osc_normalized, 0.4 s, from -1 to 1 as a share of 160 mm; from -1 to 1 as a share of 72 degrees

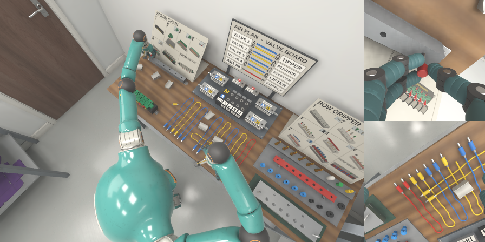R 372 11 1088, 0 0 -100, 0 100 0, 126, tips 0 -75 146, 12 74 147, -12 74 147. L 305 858 930, 15 25 -96, -87 50 0, 4, tips 0 12 146, 12 -8 148, -12 -11 147. Base. Camera 251 -63 1905, 8 36 -93, 93 -35 -6

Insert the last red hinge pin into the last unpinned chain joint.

[0.000, 0.000, 0.000, 0.000, 0.000, 0.000, -1.00, 0.000, 0.000, 0.000, 0.000, 0.000, 0.000, 0.000, 0.000, 0.000, 0.000, 0.000, 0.013, 0.000, 0.000, 0.000, 1.00, 0.000, -0.041, -0.021, 0.000, 0.024, -0.018, 0.000, 0.035, -0.015, 0.000, 0.000, 0.000]
